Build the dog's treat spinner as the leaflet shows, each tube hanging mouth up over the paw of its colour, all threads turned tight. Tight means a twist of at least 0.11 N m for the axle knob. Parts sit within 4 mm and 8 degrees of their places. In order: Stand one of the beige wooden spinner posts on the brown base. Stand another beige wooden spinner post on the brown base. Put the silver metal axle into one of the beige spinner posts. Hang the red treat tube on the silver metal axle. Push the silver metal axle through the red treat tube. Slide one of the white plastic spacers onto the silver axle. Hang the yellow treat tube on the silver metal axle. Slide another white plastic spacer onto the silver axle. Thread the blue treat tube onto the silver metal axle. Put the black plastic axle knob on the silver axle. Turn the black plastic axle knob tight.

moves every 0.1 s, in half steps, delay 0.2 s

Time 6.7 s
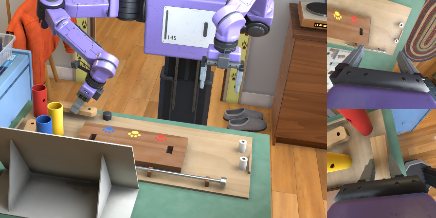C531 R440753662452587512525500597039e412681715 L556697607500600500599500486094e594628681

hold
hold
hold
R517480491498500490500
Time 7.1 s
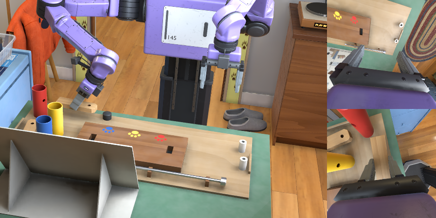C531 R440752662452587512525500597039e412681715 L556697607500600500599500486094e594628681

R536460477497498480500
R571444455493498461500
R603440435490498446500e509486481
R627446419487498432500e514492471
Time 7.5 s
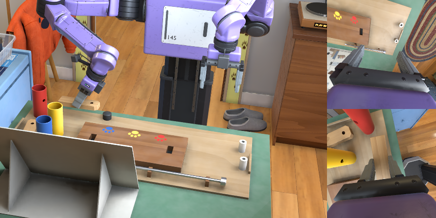C531 R446746659462592510524499597039e412679714 L556697607500600500599500486094e594628681

R639454412487498427500e516504463
R644464408486498423500e519514457
R646472408484498421500
R648478406481498421500
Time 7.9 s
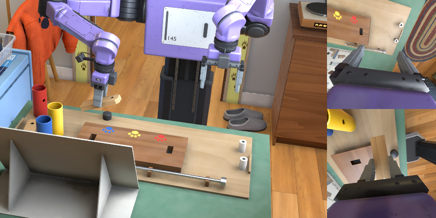C531 R469738644502600504522496597039e415678707 L556696607500600500599500486094e594628681

R648480403481498421500
R648486403481498421500e530552448
R645490403481500421500e536568448 Le500500500
R641498408480502423500e541584451
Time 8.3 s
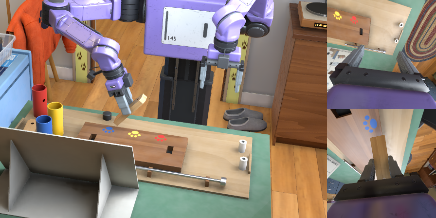C531 R495734627547588495518496598039e420684698 L556696607500600500599500486094e594628681

R631502412480502428500e550586451
R604510428485502441500e549584464
R574514449488504458500
R540512472494504475500
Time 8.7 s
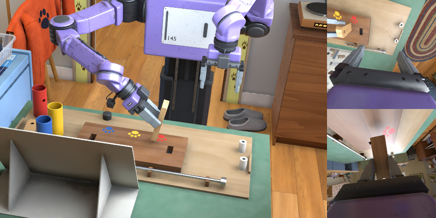C531 R518734612579560488516499599039e429698689 L556697607500600500599500486094e594628681

R518506490
hold
hold
hold
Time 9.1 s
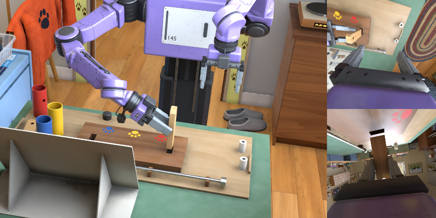C531 R523736608585550485518500598039e432703688 L556697607500600500599500486094e594628681

R501514499499500499500
R501526499
R500534500
R500534500
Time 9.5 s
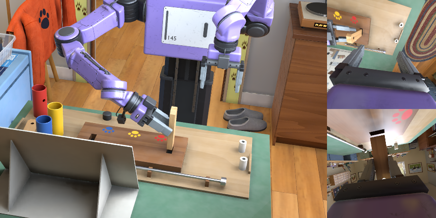C531 R523738608585550484518500598039e432704688 L556697607500600500599500486094e594628681

R499534501
R500538500
R501534499501502501500
hold
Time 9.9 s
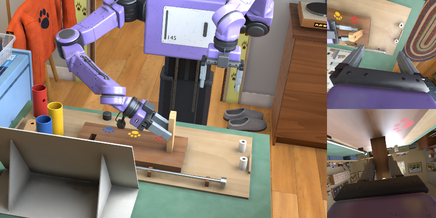C531 R523744608585549484518501598039e433707688 L556696607500600500599500486094e594628681

hold
hold
R501504499500500500521
hold
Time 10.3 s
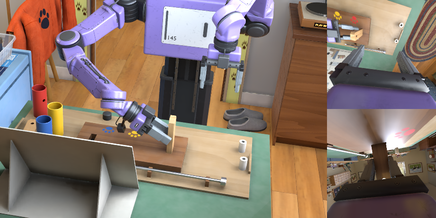C531 R523745608586549484518500598039e433707688 L556696607500600500599500486094e594628681

hold
hold
R489488503
R469472506
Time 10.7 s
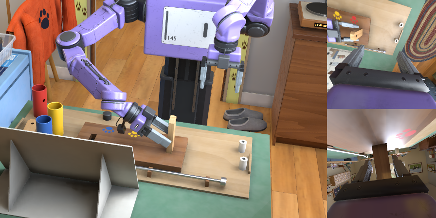C531 R523745608586549484518500598060e433707688 L556697607500600500599500486094e594628681

R451456508
R442444511
R442428511501500501500e467468523
R446406510504502501500e469458520
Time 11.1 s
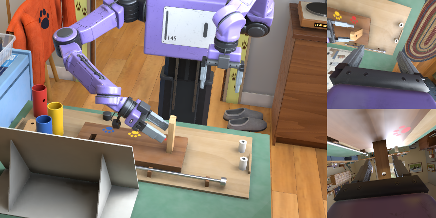C531 R516739609586549484518500598060e428704691 L556697607500600500599500486094e594628681

R431406514514506508500e467450526
R397424521529516516500e460442539
R365452528540524525500
R345474532544530529500
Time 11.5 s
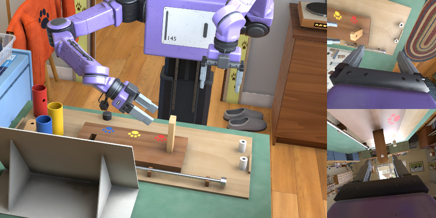C531 R504724612583554484523494597060e422696696 L556697607500600500599500486094e594628681

R338488533546532530500
R335496533546534530500e473464549
R335502533543536530500e478472543
R335508533542540532500e481478543
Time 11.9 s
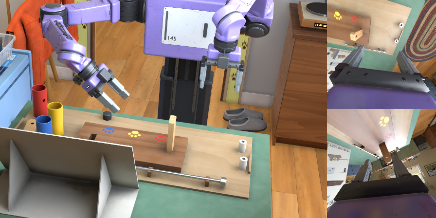C531 R476720618569571486544474586060e415686706 L556697607500600500599500486094e594628681

R335512533539544534500e485476536
R334516535538546536500e488482533
R334520535536550537500e491486527
R332526533536556540500e495486517
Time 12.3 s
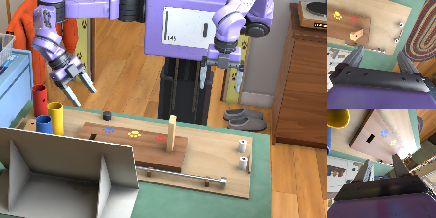C531 R447722623551586489569467564060e412683713 L556697607500600500599500486094e594628681

R339540532533560543500e496490513
R349554530529564547500e496496513
R375578527525564546500e496508510
R406606520519562543500
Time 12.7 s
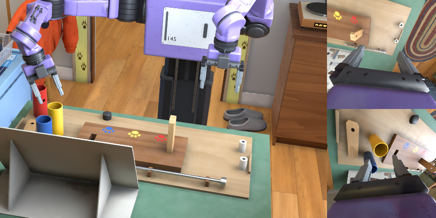C531 R419728629526597494593477529060e411681716 L556697607500600500599500486094e594629681

R441616513512550537500
R469602506506532525500
R487568502502516516500
R497536500
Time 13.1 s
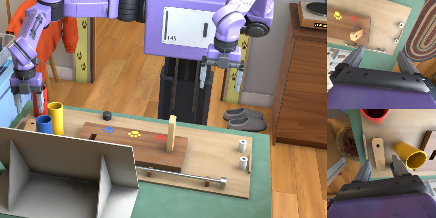C531 R406747632503600499600497497060e411684716 L556697607500600500599500486094e594628681

hold
hold
hold
hold
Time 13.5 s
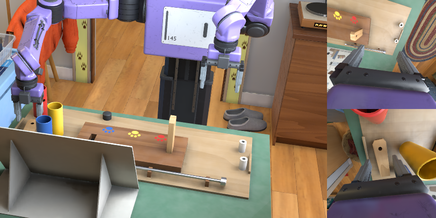C531 R406751632500600499600500495060e411685715 L556697607500600500599500486094e594628681

R501522501501502499500
R501544501
R501560501
R500558500
R500540500
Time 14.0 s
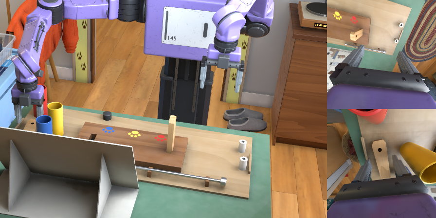C531 R406756632500600500600500494060e411686714 L556697607500600500599500486094e594628681

hold
hold
hold
R500500500499500499469
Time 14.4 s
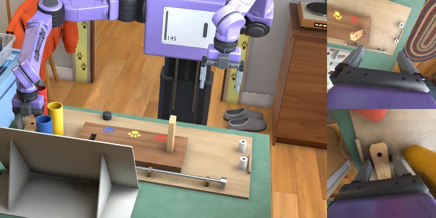C531 R406762632500600500600500494060e412687713 L556697607500600500599500486094e594628681

R500500500
hold
R500500500500500500500
R500496500
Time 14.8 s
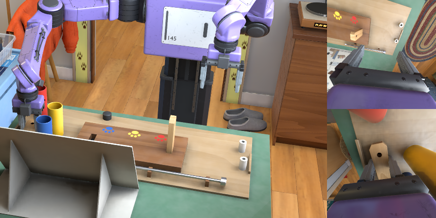C531 R406762632501600500600499494040e412687714 L556697607500600500599500486094e594628681

R500482500
R500464500e496496507
R501454501e496494510
R501454501e497494509
R501468501
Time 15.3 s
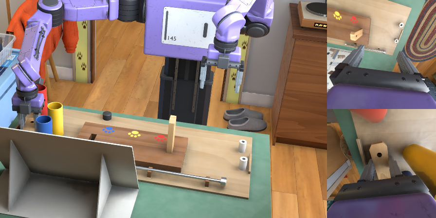C531 R406759632501600500600499494040e411687715 L556697607500600500599500486094e594628681

R500484500
hold
hold
hold
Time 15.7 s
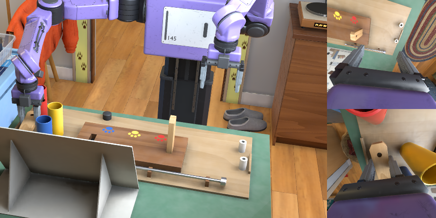C531 R406754632501600500600499494040e411686715 L556697607500600500599500486094e594628681

R501472501
R503442500
R513404501500496500500
R528382505500492500500
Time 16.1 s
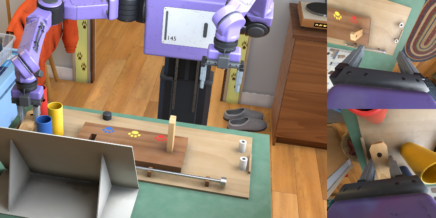C531 R406751632501600500600499494040e411685716 L556697607500600500599500486094e594628681

R562382510500478500500
R595400516501462501500
R622428520501452501500e501482501
R638450524501448501500e503492494
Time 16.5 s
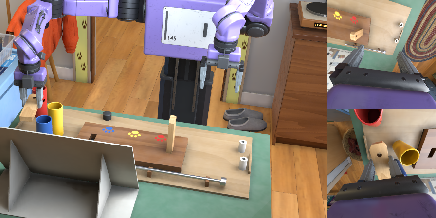C531 R413732633501600499600500502040e411679718 L556697607500600500599500486094e594628681

R648470525503446500500
R652482526503446500500
R652490526501446499500
R653496525501446499500
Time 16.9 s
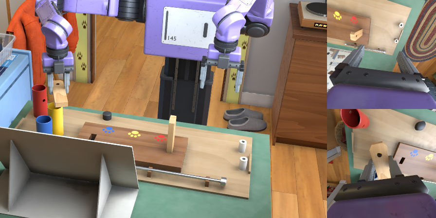C531 R437723637499600500594501533040e412677716 L556697607500600500599500486094e594628681

R655504526501444499500e524490449
R655512526501442499500e531492438
R652520526501440499500e537498433
R648530525501438499500e545498427
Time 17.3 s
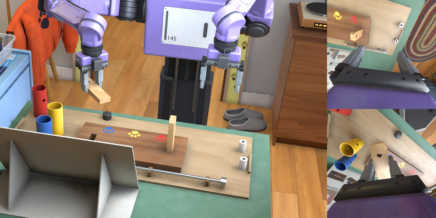C531 R463723641499600500578501562040e416675708 L556697607500600500599500486094e594628681

R641552524501434499500e548516424
R628576523501432499500e548534427
R597606518501436499500e541554440
R563624513500446497500e527572460
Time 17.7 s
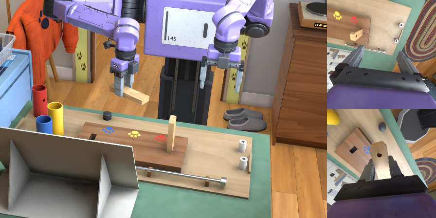C531 R489729645498600501549500587040e424676694 L556696607500600500599500486094e594628681

R531620508500462497500e514568477
R513600504500478497500e507560490 Le501498501
R504576501499490499500
R501558501
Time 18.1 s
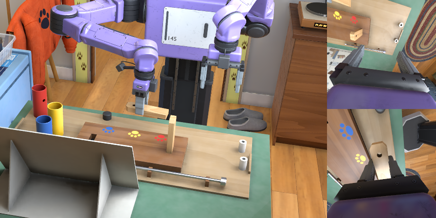C531 R499749647499600501521499598040e428687689 L556697607500600500599500486094e594628681

R501546501
R501538501
R500524500
hold
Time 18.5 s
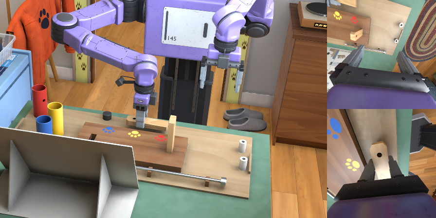C531 R499760647499600501518500598040e428692689 L556697607500600500599500486094e594628681

R500502500
hold
hold
R500500500500500500520
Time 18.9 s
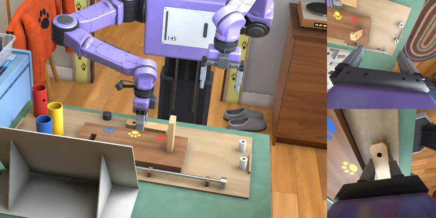C531 R499762647499600500518500598040e428693689 L556697607500600500599500486094e594628681

hold
R500500500
hold
R500488500
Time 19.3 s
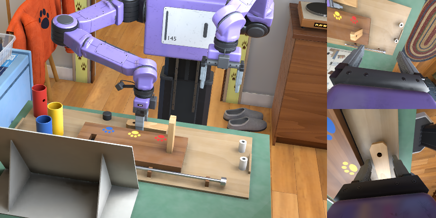C531 R499762647499600500518500598060e428693689 L556697607500600500599500486094e594628681

R500466500
R500446500e493478504
R501438501500498494500
R499448501498498482500
R493468502494500463500
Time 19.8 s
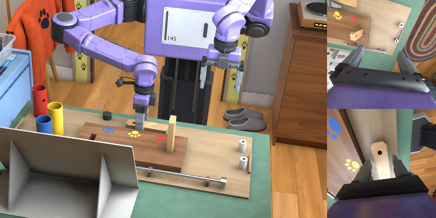C531 R499756647500600500519500598060e427689689 L556697607500600500599500486094e594628681

R489484503490500446500
R486492503489500437500
R487492502489498439500e446534600
R490492499490500452500
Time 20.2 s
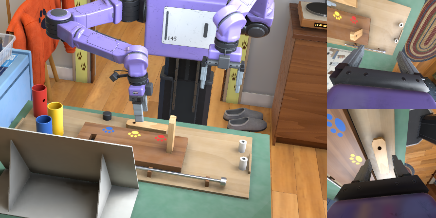C531 R498750648523597497518499598060e417692702 L556697607500600500599500486094e594628681

R493494499494500469500
hold
R500500500498500493500
hold
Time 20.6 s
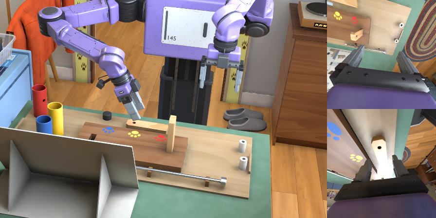C531 R497749648548587492517500599060e412695713 L556696607500600500599500486094e594628681

hold
hold
R500524503
R500546503
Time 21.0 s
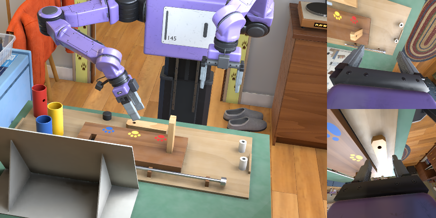C531 R497749648550586491517500599060e412695714 L556697607500600500599500486094e594628681

R499562501500502500500
R499560501
R500540500
hold
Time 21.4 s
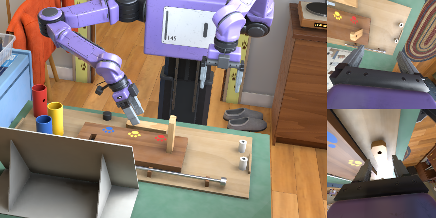C531 R496757648549586491518500598060e413698714 L556697607500600500599500486094e594628681

R500504500
hold
R500500500500500500469
R500500500
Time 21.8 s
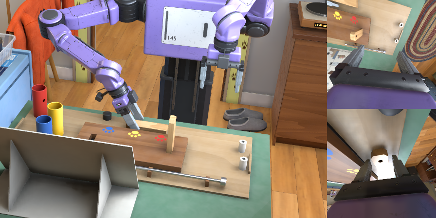C531 R497761648549586491518500598060e413699713 L556697607500600500599500486094e594628681

hold
hold
R500498500
R500482500
R500464500
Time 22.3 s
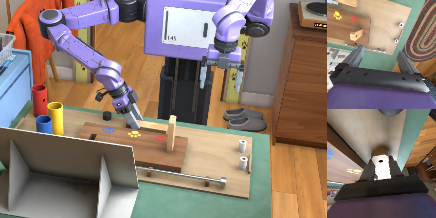C531 R496761648549586491518500598040e413699713 L556697607500600500599500486094e594628681

R500452500e497488503
R501454501e497490503
R500468500e499494501
R500484500e500498500
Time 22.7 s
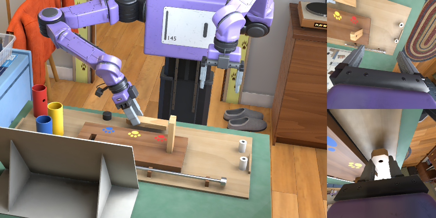C531 R496754648549586491518500598040e412697714 L556697607500600500599500486094e594628681

hold
hold
hold
R496478496502500507500
R487452490503500517500
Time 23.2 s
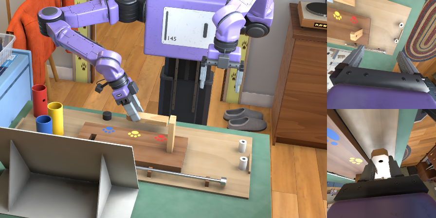C531 R496752648549586491518500598040e412696714 L556697607500600500599500486094e594628681

R471426478506500537500
R457414467510500554500
R447416457513500568500e546436411 Le501500499
R438428452513500576500
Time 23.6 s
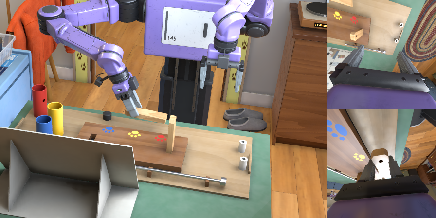C531 R493743646537593493518500598040e415690707 L556696607500600500599500486094e594628681

R435444449513498579500
R432454449515498580500
R432464449515500580500e586430425
R432470449512500580500
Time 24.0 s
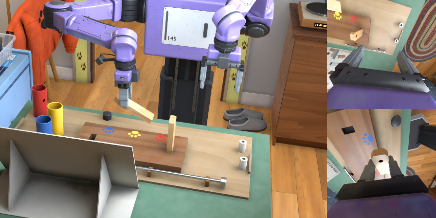C531 R482732638494600502518499598040e426677692 L556697607500600500599500486094e594628681

R435478449512500580500
R437482448512498580500e611438445
R438490449513498579500e622446451
R444496452513498573500e622464456
